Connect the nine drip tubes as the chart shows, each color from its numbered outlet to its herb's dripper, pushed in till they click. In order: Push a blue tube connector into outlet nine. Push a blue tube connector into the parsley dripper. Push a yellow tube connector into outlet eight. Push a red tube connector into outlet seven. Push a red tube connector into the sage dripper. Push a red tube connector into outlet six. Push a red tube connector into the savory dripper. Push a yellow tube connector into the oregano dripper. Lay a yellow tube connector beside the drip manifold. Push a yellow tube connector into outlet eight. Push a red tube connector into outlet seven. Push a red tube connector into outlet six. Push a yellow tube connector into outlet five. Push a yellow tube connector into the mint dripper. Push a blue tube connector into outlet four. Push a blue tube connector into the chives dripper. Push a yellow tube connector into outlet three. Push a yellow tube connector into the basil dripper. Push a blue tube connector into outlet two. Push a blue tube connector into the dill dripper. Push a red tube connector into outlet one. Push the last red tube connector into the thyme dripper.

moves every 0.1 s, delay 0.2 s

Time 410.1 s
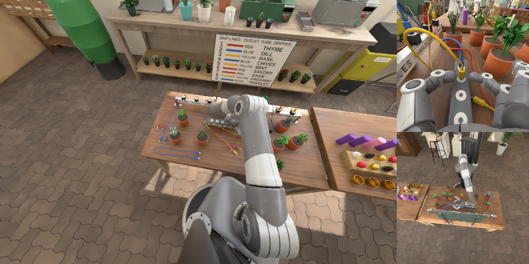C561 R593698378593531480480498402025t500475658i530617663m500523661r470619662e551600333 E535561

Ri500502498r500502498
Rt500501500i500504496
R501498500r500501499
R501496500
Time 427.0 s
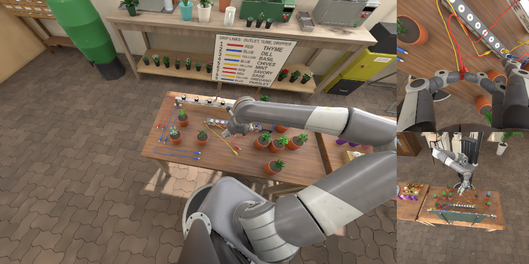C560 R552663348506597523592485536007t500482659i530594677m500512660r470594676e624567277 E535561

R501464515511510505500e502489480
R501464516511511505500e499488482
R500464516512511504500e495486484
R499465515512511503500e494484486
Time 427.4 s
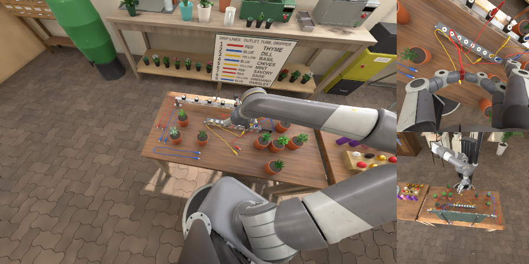C560 R552649354504593537597487521007t500482659i530594677m500512660r470594676e624562269 E535561

R500466515512511502500e491483488
R502468517512511502500
R504474519511512501500
R507480521511513500500
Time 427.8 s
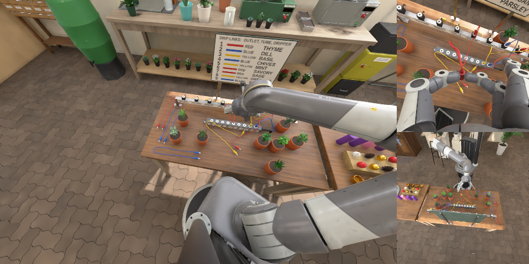C560 R552633361508585552599490502007t500482659i530594677m500512660r470594676e621555263 E535561

R509487524510514500500
R511492526509515500500e478484512
R512494527508515499500e475485517
R512494528508515498500e472485519
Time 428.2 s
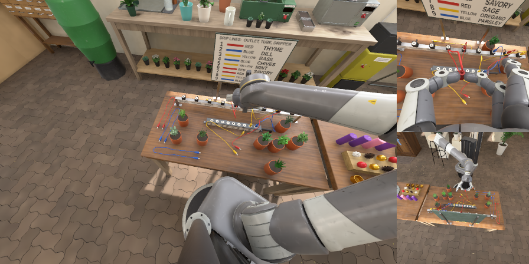C560 R557625373521576562597492477007t500482659i530594677m500512660r470594676e611545265 E535561

R511495527508515497500e470487521
R512495527508516497500e469490523
R512494527508516496500e470493525
R512495526508515496500e473498528
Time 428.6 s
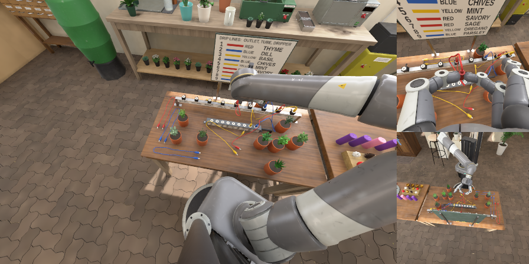C560 R563623385538568563589493454007t500482659i530594677m500512660r470594676e599540274 E535561

R513502522507516496500e476503530
R515511517506517496500e478508532
R516522510504517496500e480513533
R518531503503517496500e483517534
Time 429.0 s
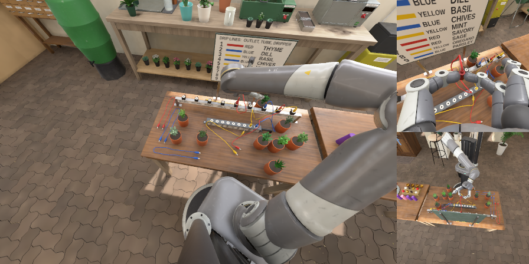C560 R568623394554560559577495436007t500482659i530594677m500512660r470594676e590540283 E535561

R519537499502518496500e485521535
R519540498502518497500e485524535
R517541498501518497500e485526534
R516540496501517497500e485527532
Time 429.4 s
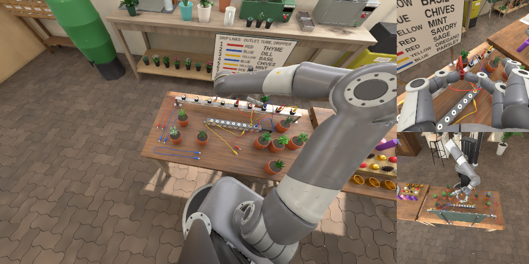C560 R576636395571555545557495418007t500482659i530594677m500512660r470594676e583546297 E535561

R512541493501515497500e486527529
R508541490501513498500e487527525
R504541486500512499500e488526522
R501542484500511499500e488525520
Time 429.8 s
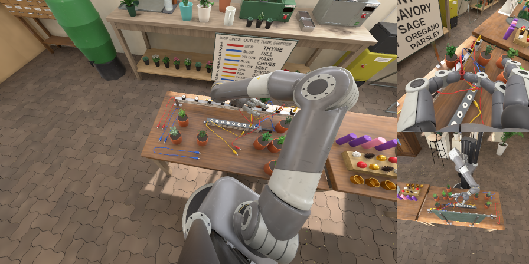C561 R583656392582551525532495405007t500482659i530594677m500512660r470594676e576561313 E535561

R500542484500510499500e488525519
R500542483500509499500e490526517
R501540484501506499500e493524514
R501540485503504500500e495522511
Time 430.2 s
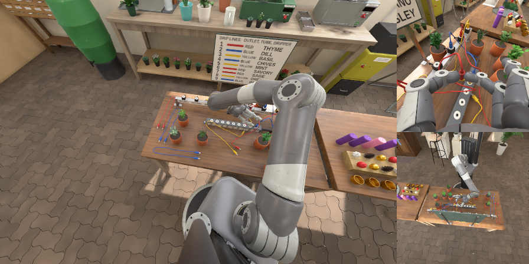C561 R584672386586550514519495402007t500482659i530594677m500512660r470594676e572569320 E535561

R500535488e497520509
R500529491501500500500e499519508
R500519496501499500500
R500512499
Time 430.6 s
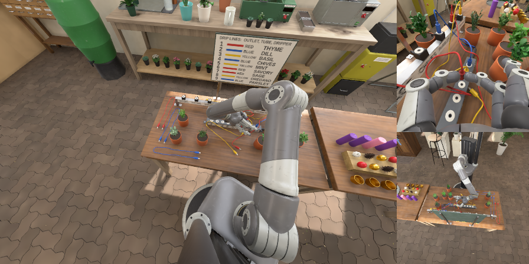C561 R584688380587548510513498401007t500482659i530594677m500512660r470594676e569579325 E535561

R500505500
hold
hold
hold
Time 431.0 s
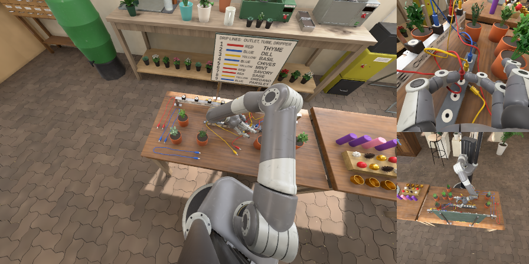C561 R584693379587548511514498401007t500482659i530594677m500512660r470594676e569584327 E535561

hold
R500502500
R500504500
R500506500
R500506500
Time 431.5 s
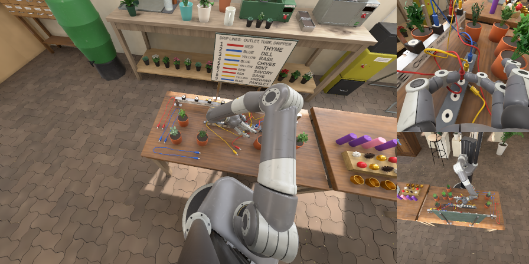C560 R584694379587548511514498401007t500482659i530594677m500512660r470594676e569584327 E535561

R500506499
R500504499
R500502500
hold
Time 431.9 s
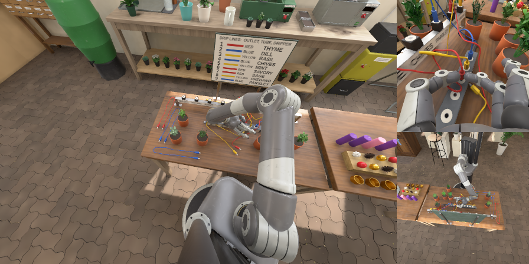C560 R584696379587548512514498401007t500482659i530594677m500512660r470594676e568586328 E535561

hold
R501503500
R501505500
R500508499
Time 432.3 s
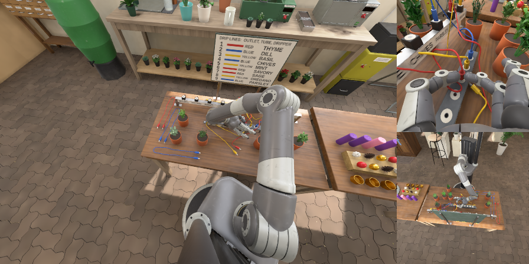C560 R584696379587548511514498401007t500482659i530594677m500512660r470594676e568586328 E535561

R500509499
R500510499
R501510500500500501500
hold
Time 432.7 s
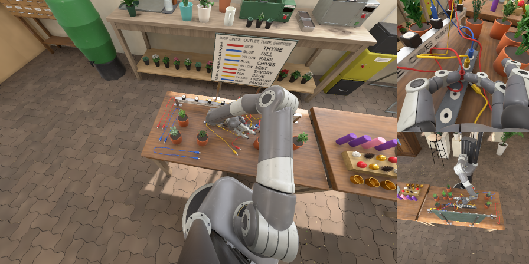C560 R584698380587548512514499401007t500482659i530594677m500512660r470594676e568587329 E535561

hold
R501501499
R501498500
R501497500e503499499
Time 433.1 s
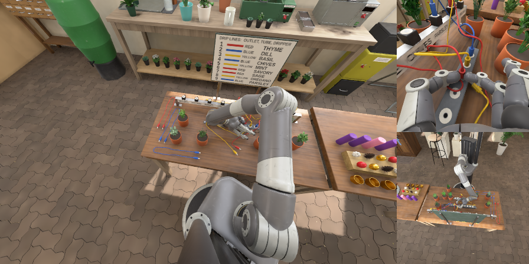C560 R584700379587549512514499401007t500482658i530594677m500512660r470594676e568588329 E535561

Re503501500
hold
Rt500517490m500475483
Rr500501500
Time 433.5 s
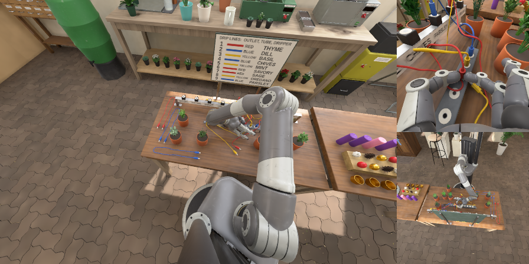C561 R584700379586549512514498401006t500482659i530594677m500512661r470594676e569588328 E535561

Rt500511493i500508496m500483489r500508497
Rt500500498i500517491m500498496r500519490
Rt500493501i500528482m500509499r500522487
Rt500492499i500522484m500511499r500519487
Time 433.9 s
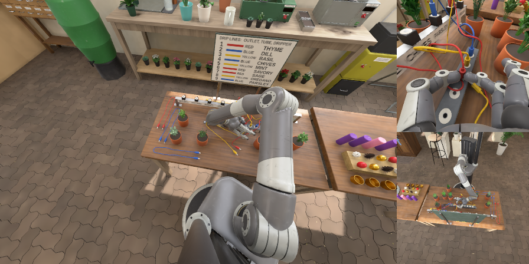C561 R584700379586549512514498401006t500483659i530598675m500512661r470599674e569588328 E535561

Rt500491500i500512490m500512501r500514489
Rt500496499i500505495m500505500
hold
Ri500505496m500499500
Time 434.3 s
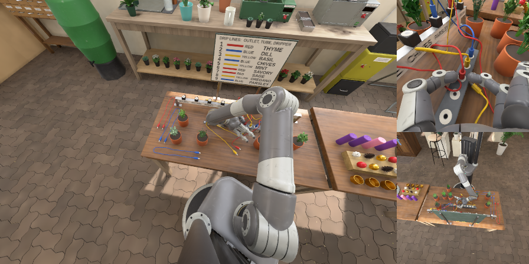C561 R584699379587549512514499401024t500475658i530619662m500523660r470622660e569588328 E535561

Ri500505496
Ri500505496
R500497500
R500494500
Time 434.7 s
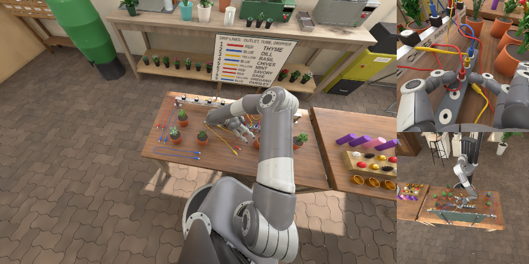C560 R584699379587549512514499401025t500475657i530621660m500523660r470624657e569588328 E535561

R501492500
R501490501i500502498
R501491501
R501494500
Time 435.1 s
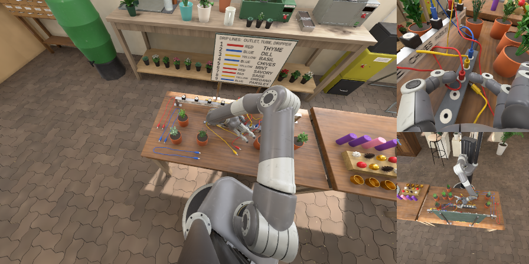C560 R584696379586549512514499401025t500475658i530623659m500523660r470624657e569585328 E535561

R500497500
R500499500
hold
hold
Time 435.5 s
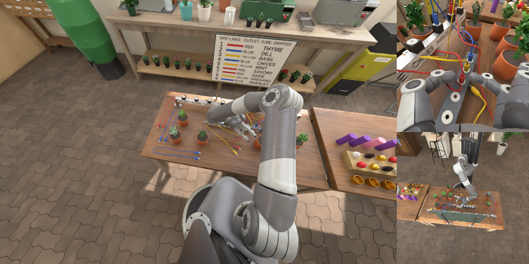C560 R584694380586549512514499401025t500475658i530623659m500523660r470624657e569584327 E535561

R502500500
R503501500
R504502500
R503502500
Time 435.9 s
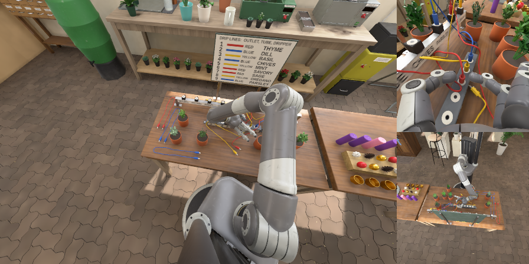C560 R585694380586549512514499401025t500475658i530623659m500523660r470624657e569584327 E535561

R502501500
hold
hold
hold
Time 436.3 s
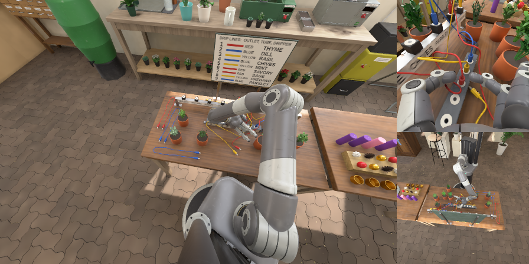C560 R586695380586549512514499401025t500475658i530623659m500523660r470624657e570584327 E535561

Rt500505500i500502498m500495500
hold
Rm500495500
Rt500503500m500495500
Rt500503500m500495500
Rt500503500m500495500
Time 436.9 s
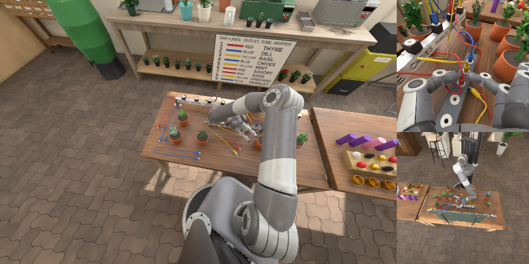C560 R586695380586549512514499401015t500479658i530622660m500518660r470624657e570584327 E535561

Rt500504500m500495500
Rt500504500m500495500
Rt500504500m500495500
Rt500504500m500500501
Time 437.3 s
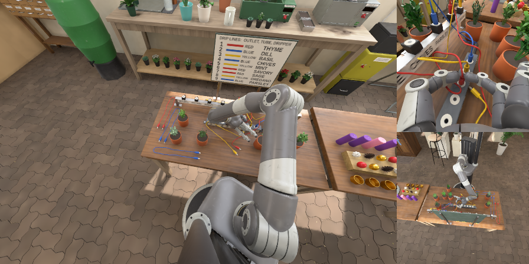C560 R586695380586549512514499401006t500482658i530622660m500512660r470624657e570584327 E535561

Rt500503498i500502498m500495497r500499501
Rt500509494i500499501m500485491r500494505
Rt500514491i500495504m500477485r500493506
Rt500515491i500492506m500476484r500492506
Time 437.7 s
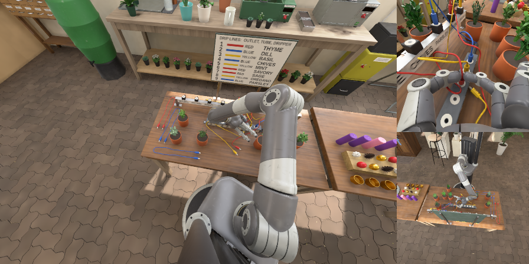C560 R586695380586549512514499401003t500484658i530622660m500511661r470624657e570584327 E535561

Ri500491506m500476484r500492506
Ri500492506r500492506
Ri500492505r500492505
Rt500515490i500492505r500492505
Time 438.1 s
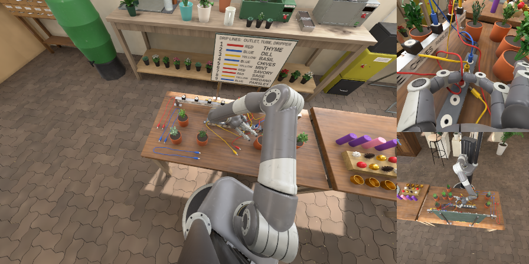C560 R586695380587549512514499401001t500485658i530614666m500509660r470615664e570584327 E535561

Rm500476483r500492505
Ri500494503r500492505
R499501500i500494503r500492505
R499502500
